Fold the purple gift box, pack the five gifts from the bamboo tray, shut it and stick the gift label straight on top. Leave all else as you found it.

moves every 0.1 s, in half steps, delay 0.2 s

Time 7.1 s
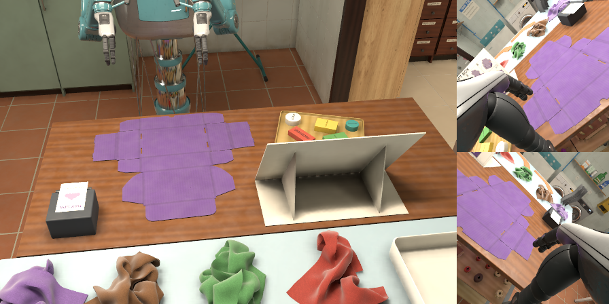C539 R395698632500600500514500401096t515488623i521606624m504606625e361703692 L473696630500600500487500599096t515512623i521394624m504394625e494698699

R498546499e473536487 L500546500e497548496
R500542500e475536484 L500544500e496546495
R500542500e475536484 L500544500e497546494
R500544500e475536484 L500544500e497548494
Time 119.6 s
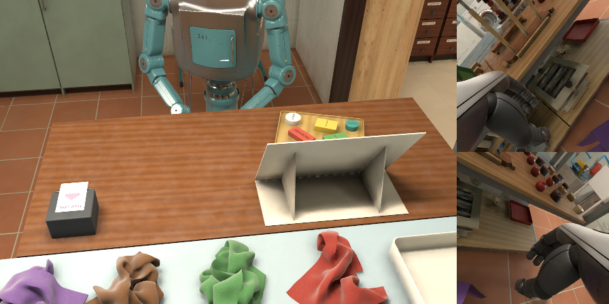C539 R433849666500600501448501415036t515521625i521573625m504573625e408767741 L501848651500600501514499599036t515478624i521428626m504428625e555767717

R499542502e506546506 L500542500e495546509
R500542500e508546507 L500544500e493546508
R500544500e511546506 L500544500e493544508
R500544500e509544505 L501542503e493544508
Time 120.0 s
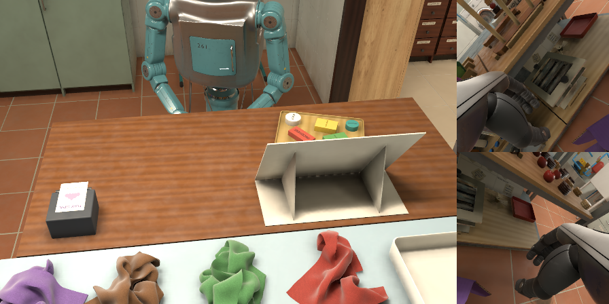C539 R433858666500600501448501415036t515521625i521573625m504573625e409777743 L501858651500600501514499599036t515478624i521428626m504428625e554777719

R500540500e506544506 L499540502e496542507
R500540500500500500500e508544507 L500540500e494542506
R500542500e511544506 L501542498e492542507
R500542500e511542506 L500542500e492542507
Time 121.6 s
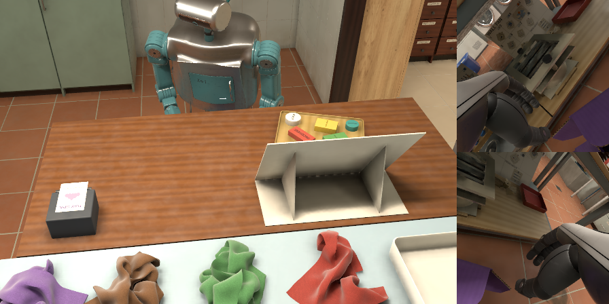C539 R433888665500600500448500414036t515521625i521573625m504573625e421810749 L501888650500600500514500599036t515478624i521428626m504428625e546809726

hold
hold
R504538500t500503500i500497500m500497500e487508474 L498538499499500502500t500497500i500503500m500503500e506506476
R505574498500498500500t500506499m500498500e473514449 L499574497t501495499i500505499m500502499e507512449
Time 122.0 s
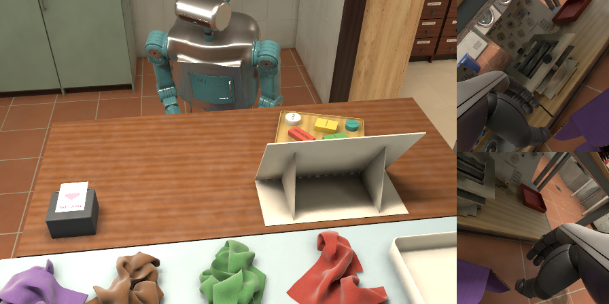C539 R433888665500600500448500414036t515521625i521573625m504573625e421809749 L501888650500600500514500599036t515478624i521428626m504428625e545809726

R502588496502496501500t500502500i500498500m500498500e485514439 L502590496t500498500i500502500m500502500e499514440
R501582498t500505499i500497499m500498499e508510445 L505582496t500496499i500504499e481512448
R503570499t500499500i500499500m500499500e518506451 L504570497t501491498i500506498m500503499e466508463
R503560499 L500558500t500499500i500501500m500501500e459506471
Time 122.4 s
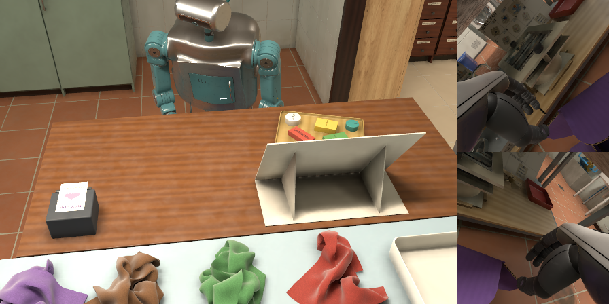C539 R433904665499600500450500414029t515525624i521569625m504570625e419812738 L501904649500600500514500599029t515475624i521432625m504430625e544812716

R500554500 L499552502t500503501i500497501e457504470
R502548501 L499548502m500499501e461502463
R502530501 L499532502
L500512500i500499500
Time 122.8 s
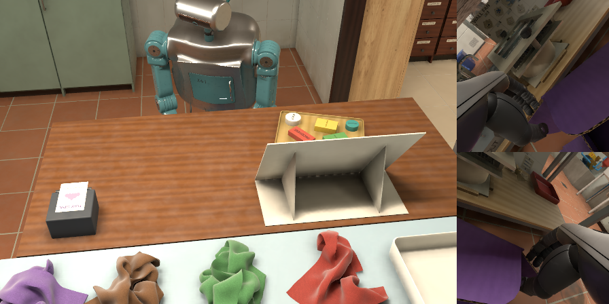C539 R433916665500600500449500414029t515525624i521569625m504570625e423812727 L501916649500600500514500599028t515474624i521432625m504431625e536812709

Lt500501500
Rt500502500i500498500m500497500 Lt500497500i500503500m500503500
Rt500504500i500495500m500495500 Lt500495500i500505500m500505500
Rm500495500 Lt500496500i500505500m500505500
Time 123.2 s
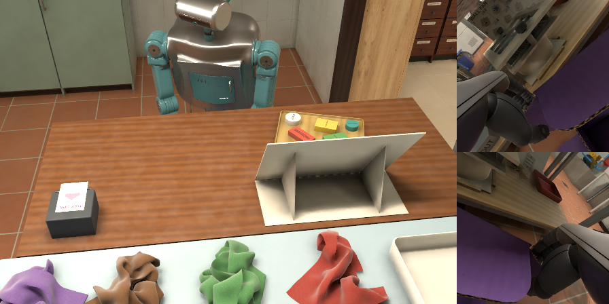C539 R434917665500600500449500414029t515525624i521569625m504569625e424812725 L501917649500600500514500599028t515475624i521432625m504431625e534812707

Rt500503500i500495500m500495500 Lt500496500i500505500m500505500
Rt500503500i500495500m500495500 Lt500497500i500505500m500505500
Rt500503500i500495500m500495500 Lt500497500i500505500m500505500
Rt500503500i500495500m500495500 Lt500497500i500505500m500505500
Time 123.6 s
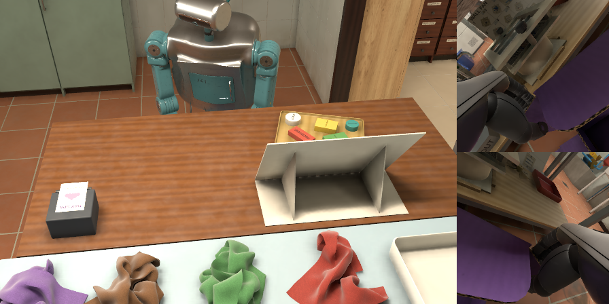C539 R433917665500600500449500414018t515529624i521562625m504562625e424812725 L501917649500600500514500599017t516469624i521438626m504438625e534812707

Rt500503500i500495500m500495500 Lt499496500i500506500m500505500
Rt500504500i500495500m500495500 Li500506500m500505500
Ri500495500m500495500 Lt500496500i500506500m500506500
Rt500504500i500494500m500494500 Lt500496500i500505499m500506499
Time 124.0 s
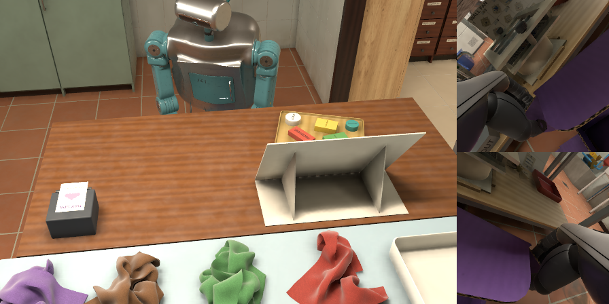C539 R433917665500600500449500414008t516533624i521556626m504556626e424812725 L501917649500600500514500599006t515466624i521445626m504444626e535812707

Rt500504501 Lt500496500
Rt499504500 Lt500496499i500504499m500502499
Rt500505498i500495498m500497498 Lt502483493i499511495m500505497
Rt502517493i499488495m501493496 Lt504473487i498518491m500509495
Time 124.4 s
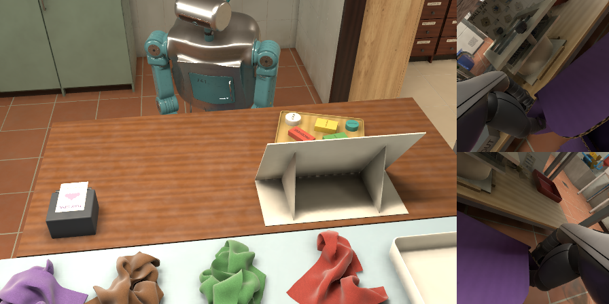C539 R433917665500600500449500414001t515536625i521552626m504552626e424812725 L501917649500600500514500599001t515464625i521448625m504448625e535812707

Rt503527487i498481491m501490494 Lt504470485i498520490m501510494
Rt504530485i497480490m501489494 Lm501510494
Rt504530486m501489494 Li498520490
Lm500510495
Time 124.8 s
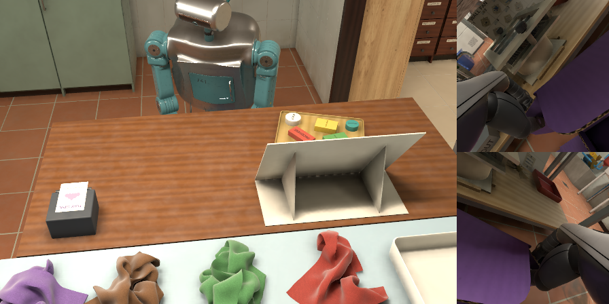C539 R433917665500600500449500414000t515538624i521549625m504551625e424812725 L501917650500600500514500599000t515461623i520450625m505448625e535812707

hold
hold
R501490503 L499488502
R501476503 L501474503
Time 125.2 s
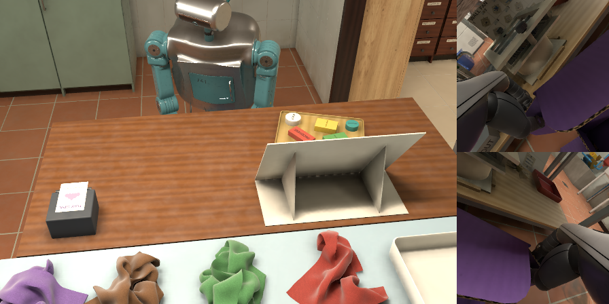C539 R433917665500600500449500414000t516538624i522549625m507551625e424812725 L501917649500600500514500599000t515461623i521450625m503449625e535812707

R502454505 L502456505
R501438507 L502442508
R500432509 L500432509
R501436507 L501434507
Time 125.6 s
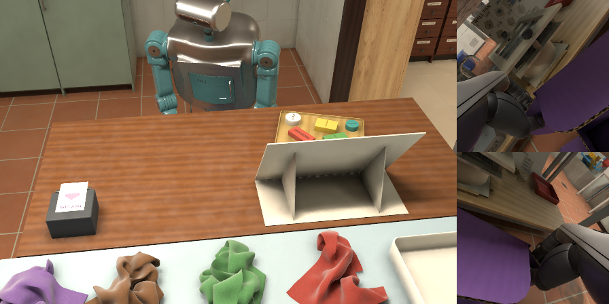C539 R434909666500600500449500414000t516538624i522549625m507551625e421812735 L501909650500600500514500599000t515461623i521450625m503449625e541812715

R501458503 L500458504
hold
R500500500 L500500500
hold
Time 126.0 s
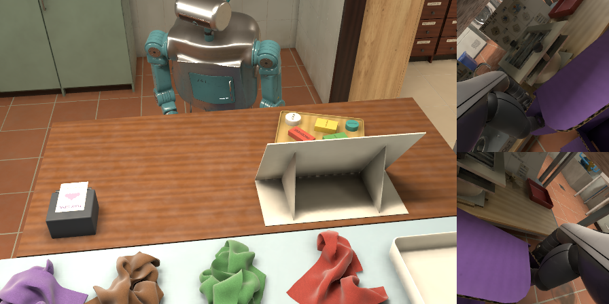C539 R434900667500600501450500414000t516538624i522549625m507551625e419811743 L501900652500600500514500599000t515461623i521450625m503449625e547810719

hold
Rt505530485m498488494 B500496502
B501488509
B502475518
B503463526
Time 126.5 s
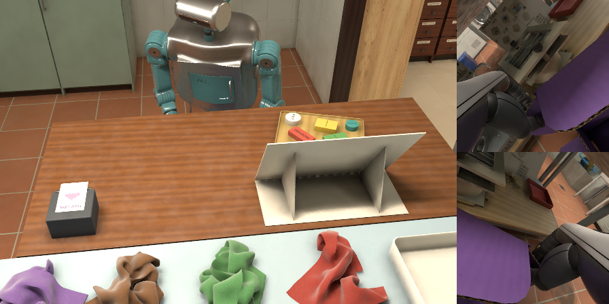C539 R433900667500600500450500413000t516538624i522549625m507550625e417811742 L501900652499600500514500599000t515461623i521450625m503449625e545810720

B503453534
B504445540
B505439543
R500500500 B506437545
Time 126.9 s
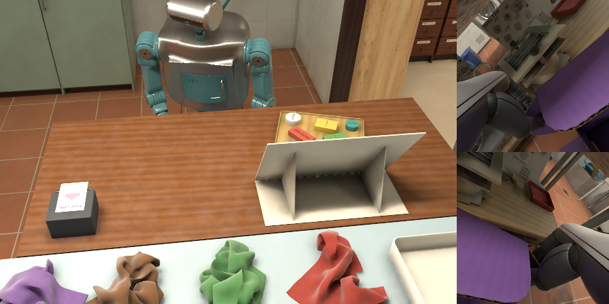C539 R425900664499600500458500409000t516538624i522549625m506550625e400811737 L493900655499600500505500600000t515461623i521450625m503449625e530810728

B506438545
B506441543
B505447538
B504456532
